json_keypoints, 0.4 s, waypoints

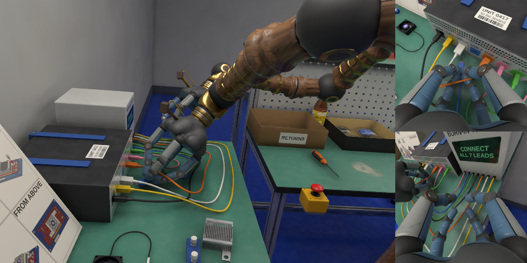R 672 -433 60, 63 54 -56, -18 -59 -78, 36, tips 0 -28 179, 28 0 179, 0 27 179, -27 0 179. L 739 -185 37, 64 32 -70, 75 -42 51, 6, tips 0 13 178, 12 1 178, 1 -13 178, -13 1 178. Camera 745 492 454, -15 -91 -39, -99 13 8
{"right": {"points": [596.8, -498.2, 126.5, 677.1, -416.3, 81.4, 666.8, -449.4, 37.6], "thumb": [0.0, -27.9, 179.1], "index": [27.5, 0.0, 179.0], "middle": [0.0, 27.5, 179.0], "ring": [-27.5, 0.0, 178.9]}, "left": {"points": [661.8, -222.7, 120.6, 748.8, -190.3, 43.5, 729.2, -179.3, 30.4], "thumb": [0.0, 13.0, 178.2], "index": [12.1, 0.6, 177.9], "middle": [1.2, -12.7, 178.2], "ring": [-12.8, 1.2, 178.1]}}

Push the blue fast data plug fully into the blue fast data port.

{"right": {"thumb": [0.0, -27.8, 179.1], "index": [27.9, 0.0, 179.1], "middle": [0.0, 27.9, 179.1], "ring": [-27.8, 0.0, 179.1]}, "left": {"points": [658.6, -213.6, 122.7, 747.0, -190.0, 44.4, 733.1, -179.9, 34.2], "thumb": [0.0, 11.5, 177.7], "index": [8.7, 0.2, 176.2], "middle": [0.0, -9.0, 176.4], "ring": [-8.9, -0.3, 176.2]}}
